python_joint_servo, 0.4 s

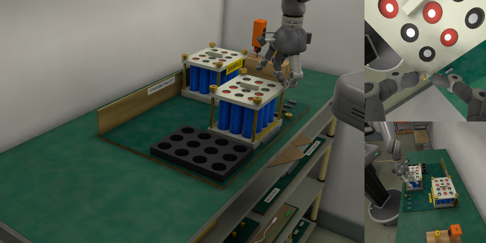R joints -45 39 -55 127 39 48 -43, 482 -19 154, 0 0 -100, 96 -29 0, 19, tips 0 -22 158, 30 121 160, 0 20 160, -30 124 158. Torso joints 838. Base. Camera -393 843 623, 77 -45 -45, -50 -87 2
arm.servo_j([-0.788, 0.684, -0.967, 2.208, 0.686, 0.841, -0.749])
arm.gripper.move(0.019)
arm.move_thumb(0.000, -0.022, 0.158)
arm.move_index(0.030, 0.121, 0.160)
arm.move_middle(0.000, 0.020, 0.160)
arm.move_ring(-0.030, 0.124, 0.158)
torso.move(0.838)
base.move(0.000, 0.000, 0.000)

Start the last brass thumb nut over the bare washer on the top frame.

arm.servo_j([-0.637, 0.633, -0.947, 2.188, 0.707, 0.949, -1.100])
arm.gripper.move(0.032)
arm.move_thumb(0.000, -0.028, 0.158)
arm.move_index(0.030, 0.126, 0.156)
arm.move_middle(0.000, 0.026, 0.160)
arm.move_ring(-0.030, 0.125, 0.157)
base.move(0.000, 0.000, -0.001)
